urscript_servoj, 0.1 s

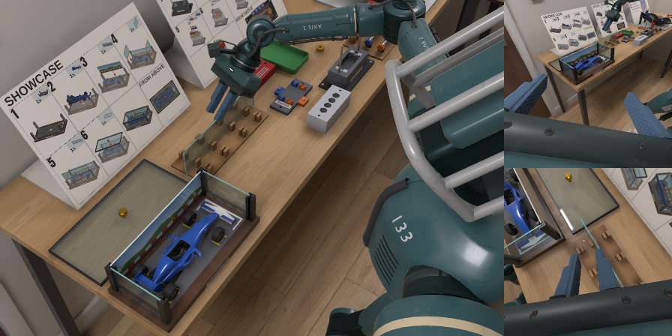R joints 82 74 -88 90 -66 54 -44, 527 -361 152, 39 48 -79, 77 -64 -1, 22. L joints -34 41 67 121 -47 89 -72, 266 365 282, 47 -84 -26, -87 -40 -30, 110. Torso joints 387. Base. Camera 207 585 1109, 16 -63 -76, -97 -23 -1
servoj([1.4298, 1.2938, -1.5404, 1.5626, -1.1504, 0.9478, -0.7750]) # right
rq_move(204) # right
servoj([-0.5933, 0.7155, 1.1654, 2.1164, -0.8165, 1.5558, -1.2543]) # left
rq_move(0) # left
set_torso([0.387])
set_base([0.000, 0.000, 0.0000])

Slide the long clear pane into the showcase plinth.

servoj([1.4078, 1.2292, -1.4982, 1.3607, -1.0175, 1.1107, -1.0867]) # right
